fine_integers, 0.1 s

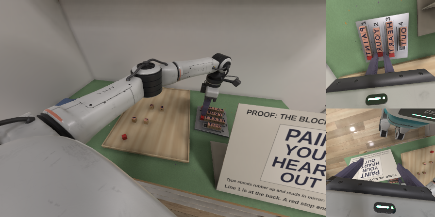R 343 -146 378, 0 0 -100, 0 100 0, 128. L 627 105 43, 1 -1 -100, -96 -28 -1, 19. Base. Head 34 43. Camera 139 46 464, 61 41 -68, 56 -83 0
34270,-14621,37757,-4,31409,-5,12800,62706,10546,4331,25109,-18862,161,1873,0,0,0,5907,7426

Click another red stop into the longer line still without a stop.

34276,-14602,37755,-4,31413,2,12800,62658,10622,3422,25097,-18883,103,0,-2,0,-4,5879,7420
